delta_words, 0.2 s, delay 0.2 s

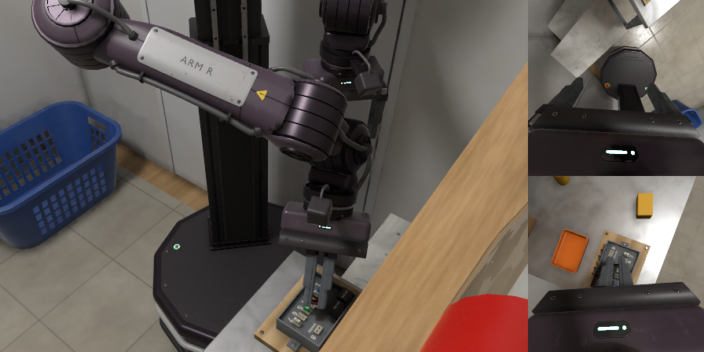R 68 570 378, -10 86 -49, -98 0 21, 8. L 111 483 622, 0 100 0, -99 0 -14, 110. Camera 643, 0 68 73, 100 0 0

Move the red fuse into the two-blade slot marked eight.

R right 1 near 9 ccw 18 close 8 L right 0
